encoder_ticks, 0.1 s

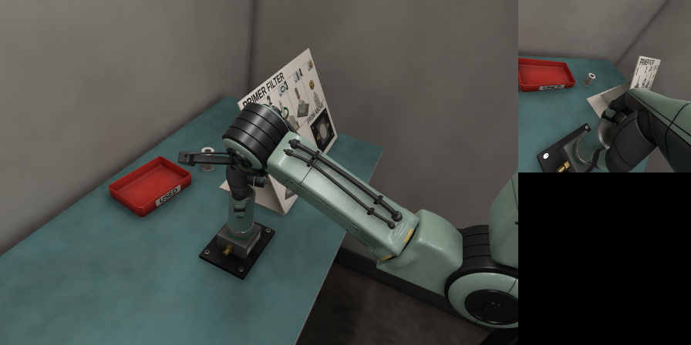R joints 10 -5 117 -34 -96 60, 450 -171 144, -1 0 -100, 20 -98 0, 43, tips 20 25 149, 31 86 150, 8 87 149, -14 50 68. Torso joints 825. Camera 326 337 636, 14 -77 -63, -96 -25 9
2157,1992,3379,1658,953,2732,43,20,25,149,31,86,150,8,87,149,-14,50,68,825

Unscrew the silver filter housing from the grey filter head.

2207,1942,3426,1750,1081,2537,28,24,67,133,29,64,144,8,65,141,-14,51,68,825
